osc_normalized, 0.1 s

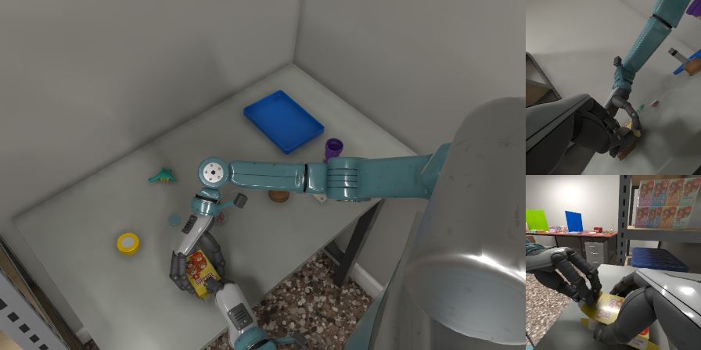R 456 -53 28, -55 35 -76, 49 87 5, 56, tips 15 11 124, 21 82 125, 4 82 125. L 418 -37 43, 63 -35 -69, -60 34 -72, 0, tips 15 -41 124, 21 -52 125, 4 -52 125. Base. Camera 215 302 940, 22 -57 -79, -90 -43 6

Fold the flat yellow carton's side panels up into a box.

[0.000, 0.000, 0.000, 0.000, 0.000, 0.000, 0.12, 0.000, 0.028, 0.000, 0.000, -0.015, 0.001, 0.000, 0.000, 0.000, 0.000, 0.000, 0.000, 0.000, 0.000, 0.000, 1.00, 0.000, 0.000, 0.000, 0.000, 0.000, 0.000, 0.000, 0.000, 0.000, 0.000, 0.000, 0.000]
